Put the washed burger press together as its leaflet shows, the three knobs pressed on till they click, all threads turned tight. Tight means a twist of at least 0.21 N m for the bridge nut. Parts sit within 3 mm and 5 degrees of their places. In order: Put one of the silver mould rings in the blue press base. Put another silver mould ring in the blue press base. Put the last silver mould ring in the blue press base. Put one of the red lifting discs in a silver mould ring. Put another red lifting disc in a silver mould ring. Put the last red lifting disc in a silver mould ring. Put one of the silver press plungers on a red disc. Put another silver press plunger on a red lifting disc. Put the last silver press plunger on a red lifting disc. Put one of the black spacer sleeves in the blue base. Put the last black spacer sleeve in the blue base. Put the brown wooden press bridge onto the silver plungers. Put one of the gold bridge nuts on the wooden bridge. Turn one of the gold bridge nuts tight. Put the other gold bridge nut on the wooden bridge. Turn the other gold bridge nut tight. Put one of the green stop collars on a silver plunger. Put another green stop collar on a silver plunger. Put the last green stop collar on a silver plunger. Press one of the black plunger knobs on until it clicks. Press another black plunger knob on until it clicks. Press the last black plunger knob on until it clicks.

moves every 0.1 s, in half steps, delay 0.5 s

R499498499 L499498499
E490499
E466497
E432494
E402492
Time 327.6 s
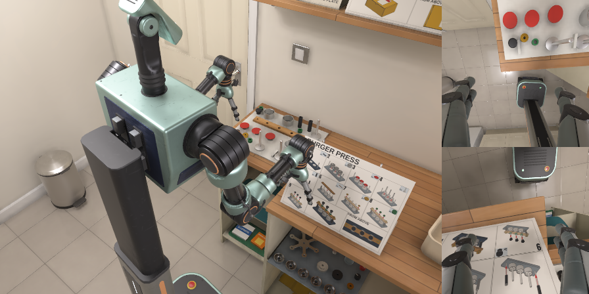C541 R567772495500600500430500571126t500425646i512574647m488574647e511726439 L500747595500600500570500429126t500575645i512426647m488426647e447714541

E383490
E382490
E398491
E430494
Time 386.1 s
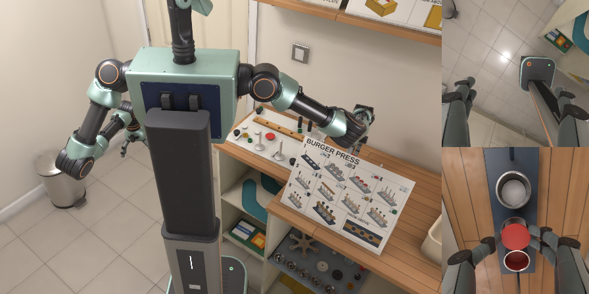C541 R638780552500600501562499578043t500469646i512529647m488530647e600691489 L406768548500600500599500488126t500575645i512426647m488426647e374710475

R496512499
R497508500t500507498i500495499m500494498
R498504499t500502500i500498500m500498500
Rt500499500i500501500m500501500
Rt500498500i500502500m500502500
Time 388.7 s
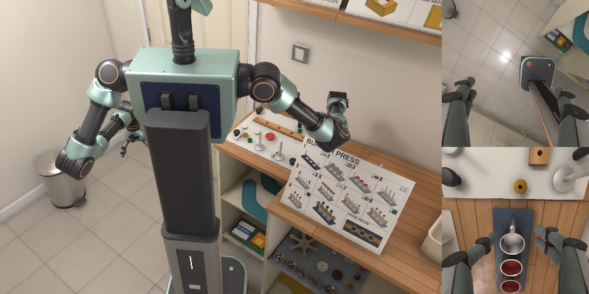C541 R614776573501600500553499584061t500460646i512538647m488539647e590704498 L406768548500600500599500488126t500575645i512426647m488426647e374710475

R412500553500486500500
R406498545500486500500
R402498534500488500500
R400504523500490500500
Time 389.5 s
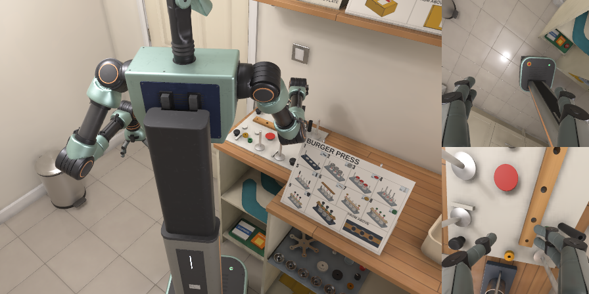C541 R577776601500600500534500594061t500460646i512538647m488539647e561719523 L406768548500600500599500488126t500575645i512426647m488426647e374710475

hold
hold
hold
hold
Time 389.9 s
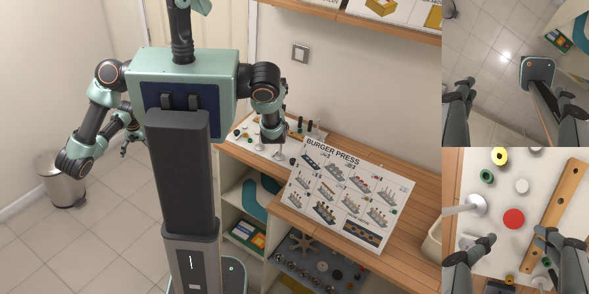C541 R557780605500600499527500596061t500460646i512538647m488539647e545723527 L406768548500600500599500488126t500575645i512426647m488426647e374710475

R498498499
R500508497
R502524497
R502532497t500505500i500495500m500495500
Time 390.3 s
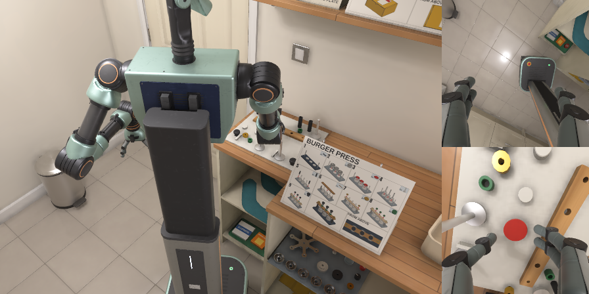C541 R554784606500600500526500597061t500460646i512538647m488539647e543723527 L406768548500600500599500488126t500575645i512426647m488426647e374710475

R501532498
R500524497t500505500i500495500m500495500
Rt500505500i500495500m500495500
R500500497t500505500i500494500m500495500
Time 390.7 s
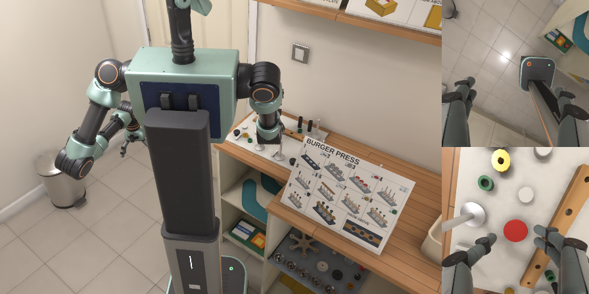C541 R554785605500600500526500597061t500460646i512538647m488539647e543723527 L406768548500600500599500488126t500575645i512426647m488426647e374710475

Rt500506500m500495500
Rt500506500i500494500m500495500
Rt500502500i500498500m500499500
Rt500505499i500496499m500497499
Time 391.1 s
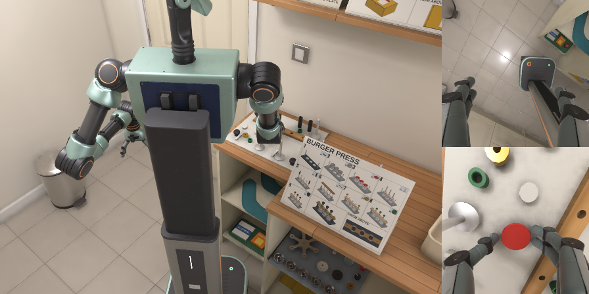C541 R554792605500600500526500597052t500465646i512534647m488534647e542723527 L406768548500600500599500488126t500575645i512426647m488426647e374710475

Rt500508497i500494498m500494498
Rt500510497i500492498m500493498
hold
Rt500510498m500492499
Ri500492498
hold
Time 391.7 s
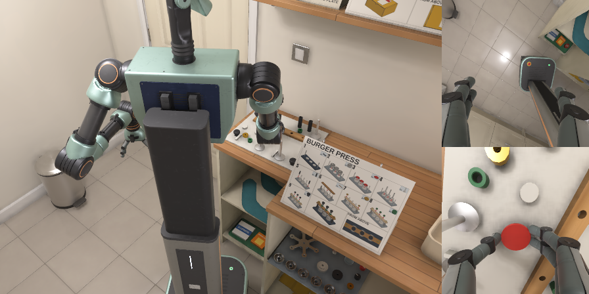C541 R554792605500600500526500597045t500469646i512530647m488531647e542723527 L406768548500600500599500488126t500575645i512426647m488426647e374710475

R501498498
hold
hold
R501498498
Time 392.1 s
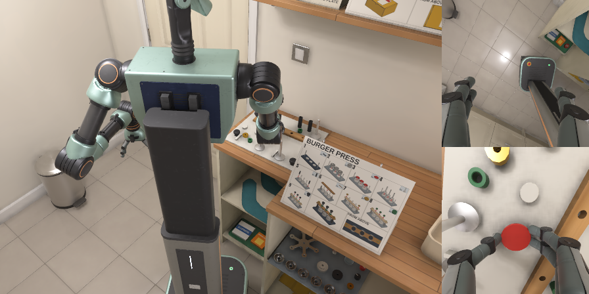C541 R554792605500600500526500597043t500470645i512529647m488530646e542723527 L406768548500600500599500488126t500575645i512426647m488426647e374710475

hold
R500494497
R500470497500502500500
R502440497500504500500
R509416492500506500500
R518406484500508500500
R540416465500510500500
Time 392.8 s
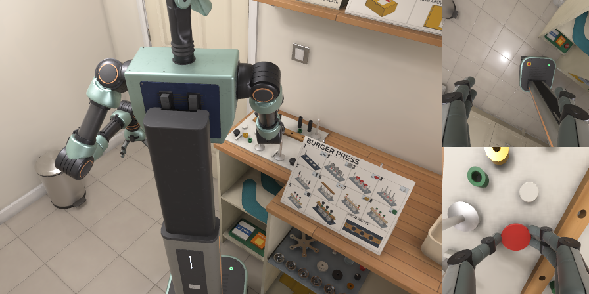C541 R555792605500600500526500597043t500469645i512529647m488530647e542723527 L406768548500600500599500488126t500575645i512426647m488426647e374710475

R560438450500512500500
R574464439498512499500
R582486432498512499500
R583496430499514502500
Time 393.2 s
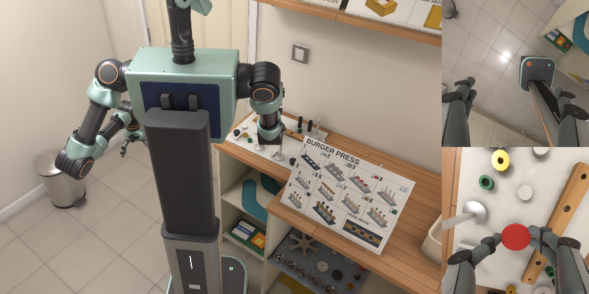C541 R555783605500600500528500596043t500469645i512529647m488530647e544723526 L406768548500600500599500488126t500575645i512426647m488426647e374710475

R583498433500514503500
R583498433500514500500
R582498432500514500500
R584496436500514500500
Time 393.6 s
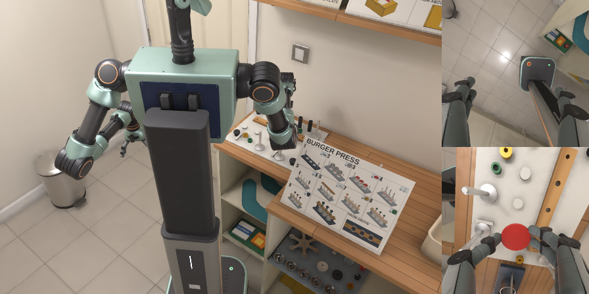C541 R567766595501600501537499593043t500469645i512529647m488530647e557723517 L406768548500600500599500488126t500575645i512426647m488426647e374710475

R590496441500514500500
R593498453500514500500
R597502464500512500500
R591518475500510500500
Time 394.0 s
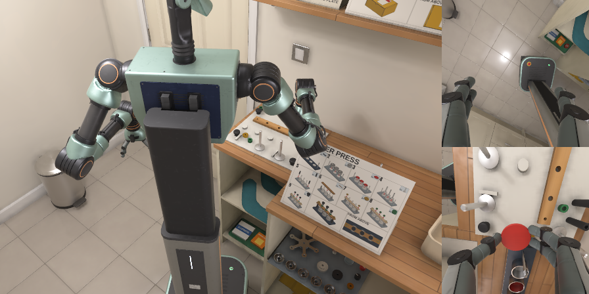C541 R586766580501600500546500589043t500469645i512529647m488530647e579714501 L406768548500600500599500488126t500575645i512426647m488426647e374710475

R584538484501510498500
R553558494501508498500
R524564496501506498500
R505542497
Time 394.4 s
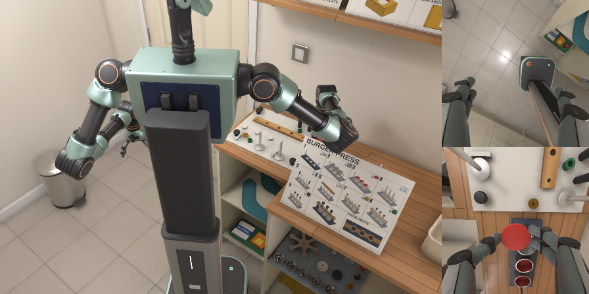C541 R605766567501600500556500583043t500469645i512529647m488530647e597695489 L406768548500600500599500488126t500575645i512426647m488426647e374710475

hold
hold
hold
hold
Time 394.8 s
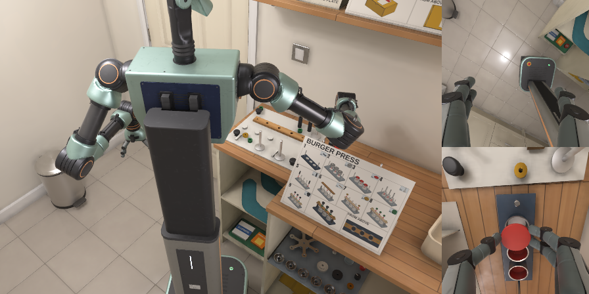C541 R622772563500600500561499579043t500469645i512529647m488530647e597694491 L406768548500600500599500488126t500575645i512426647m488426647e374710475

hold
R497498500
R494498501
hold
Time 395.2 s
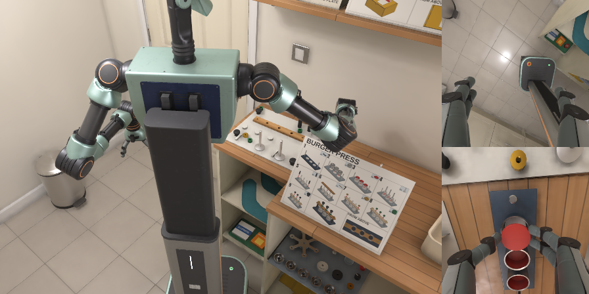C541 R624780563501600501562499578043t500469645i512529647m488530647e595698492 L406768548500600500599500488126t500575645i512426647m488426647e374710475

hold
hold
R498506499
R497512500
R497512500
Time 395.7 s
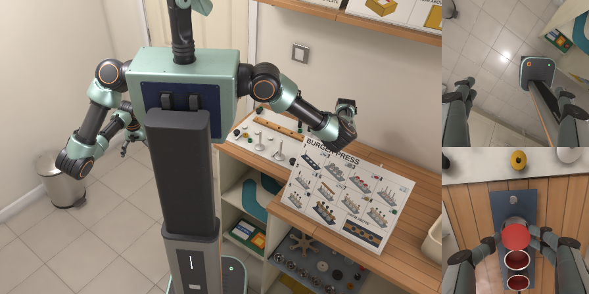C541 R623780563501600501562499578043t500469645i512529647m488530647e595698492 L406768548500600500599500488126t500575645i512426647m488426647e374710475

R498508499t500507499i500494499m500494499
R498504499t500502500i500498500m500498500
Rt500499500i500501500m500501500
Rt500498500i500502500m500502500
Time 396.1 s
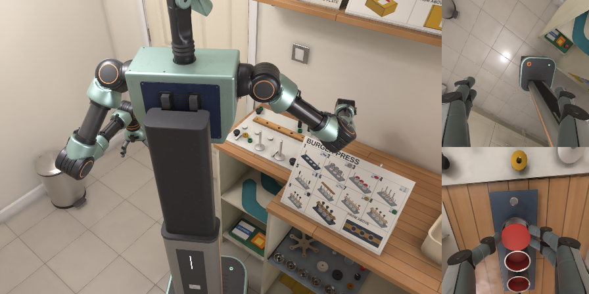C541 R623781563501600501562499578043t500469645i512529647m488530647e594699492 L406768548500600500599500488126t500575645i512426647m488426647e374710475

Rt500497500i500504500m500504500
Rt500496500i500504500m500505500
Ri500504500m500503500
Rm500502500
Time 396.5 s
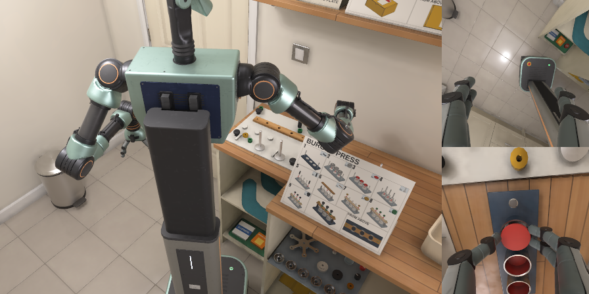C541 R623783564501600501562499578044t500468646i512529647m488530647e593701493 L406768548500600500599500488126t500575645i512426647m488426647e374710475

hold
hold
R494470501t500505500i500496500m500495500
R488442506t500512500i500488500m500488500
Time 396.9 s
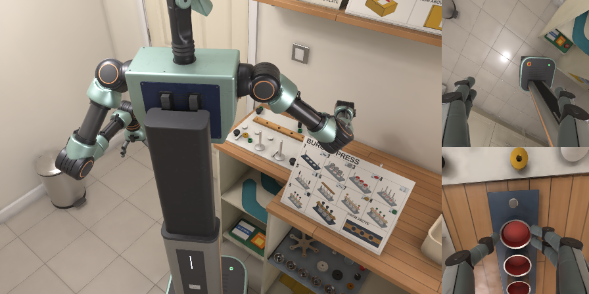C541 R623783564501600501562499578051t500465646i512533647m488534647e593701493 L406768548500600500599500488126t500575645i512426647m488426647e374710475

R472428519499500502500t500512500i500488500m500488500
R454426532i500492500m500492500
R446440536499500502500t500505499i500497499m500496499
R450456534t500504500i500497500m500496500
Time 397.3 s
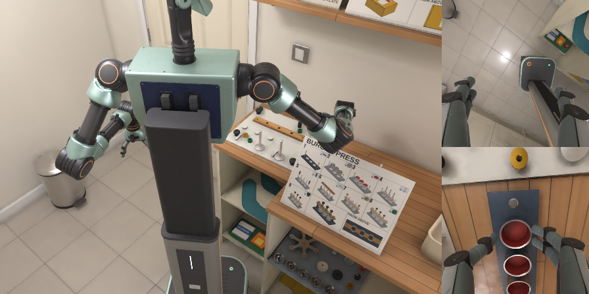C541 R623782564501600501563499578054t500464646i512534647m488535647e593701493 L406768548500600500599500488126t500575645i512426647m488426647e374710475

R468478521t500503499i500498499m500498499
Rt500506498i500495499m500496499
R498498499t500501500i500499500m500499500
Rt500503500i500498500m500497500
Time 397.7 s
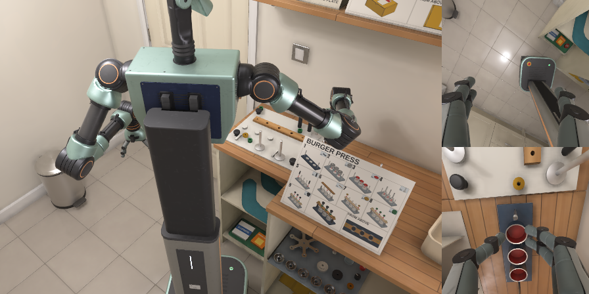C541 R616767569501600500562499578031t500476646i512523647m488524647e597695492 L406768548500600500599500488126t500575645i512426647m488426647e374710475

Rt500499501i500501501m500500501
Rt500503499i500497499m500497499
Rt500498500i500500501m500501500 B500503501
B499512503
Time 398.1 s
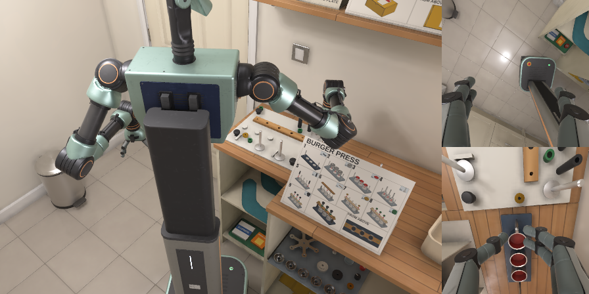C541 R610763573500600500562500578024t500479645i512521646m488521646e596697495 L406768548500600500599500488126t500575645i512426647m488426647e374710475

Ri500501501m500501501 B498525506
Rt500499501 B497538509
B497548511
B496555513
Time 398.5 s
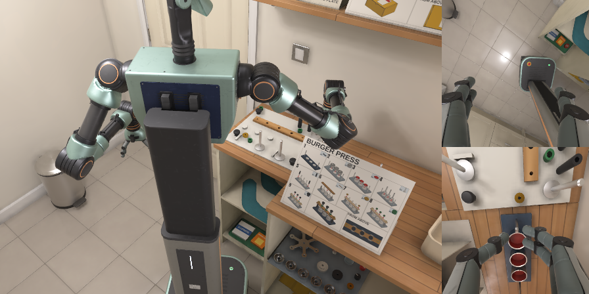C541 R610763573500600500562500578020t500482645i512519646m488519646e596697495 L406768548500600500599500488126t500575645i512426647m488426647e374710475

B495560515
B495563516
B496559515
B496555513
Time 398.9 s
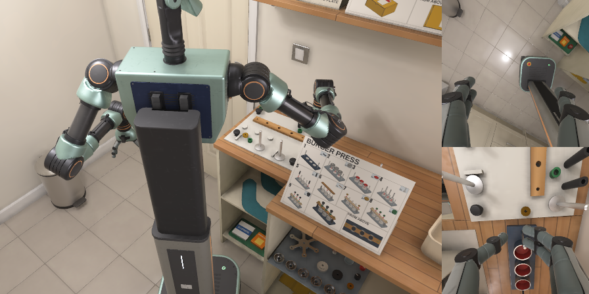C541 R597764576499600500561500579023t500479645i512520647m488520647e585697498 L393767547499600500600501490126t500575645i512426647m488426647e363709474

B496549512
B497538510
B498526507
B499513503
